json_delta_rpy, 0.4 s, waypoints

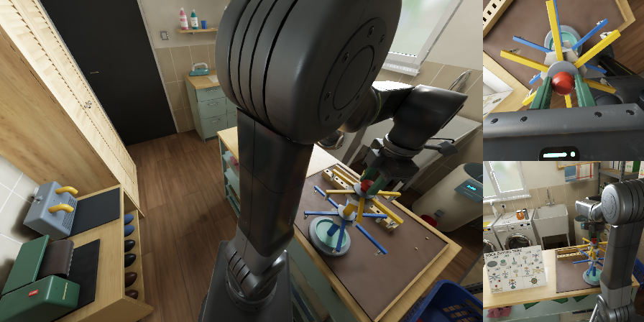R 261 -306 342, 0 0 -100, -100 -1 0, 35. Base. Camera -88 10 712, 73 10 -68, 13 -99 0

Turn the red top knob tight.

{"arm": {"position": {"x": 0.8, "y": 0.0, "z": 0.7}, "rotation": {"roll": 0.2, "pitch": -0.2, "yaw": -55.6}, "grip": 0.25}, "base": {"forward": 0.1, "left": 0.0, "turn_left": 0.0}}
